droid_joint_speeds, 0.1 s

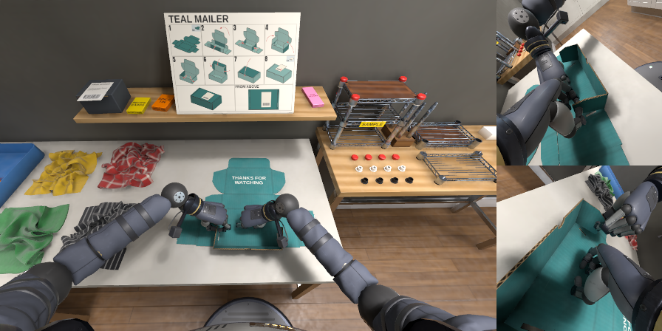R joints 13 13 -36 86 48 -63 -67, 429 -10 -1, 15 2 -99, -1 100 1, 8, tips 17 31 107, 18 64 107, 6 43 74, -10 40 66, -21 39 59. L joints 23 36 -49 95 74 -64 -55, 398 106 47, -7 -1 -100, -1 100 -1, 0, tips 18 -39 105, 20 -53 107, 6 -45 63, -10 -42 56, -22 -41 51. Torso joints 829. Base. Head 0 50. Camera 124 -1 736, 64 0 -77, 0 -100 0

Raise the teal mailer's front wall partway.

[0.00, 0.00, 0.00, 0.00, 0.00, 0.00, 0.00, 0.83, 0.000, 0.000, 0.000, 0.000, 0.000, 0.000, 0.000, 0.000, 0.000, 0.000, 0.000, 0.000, 0.000, 0.000, 0.000, 0.09, -0.15, -0.03, -0.35, 0.05, -0.02, -0.17, 1.00, 0.000, 0.000, 0.000, 0.000, 0.000, 0.000, 0.000, 0.000, 0.000, 0.000, 0.000, 0.000, 0.000, 0.000, 0.000, 0.000, 0.000, 0.000, 0.00, 0.00, 0.00]
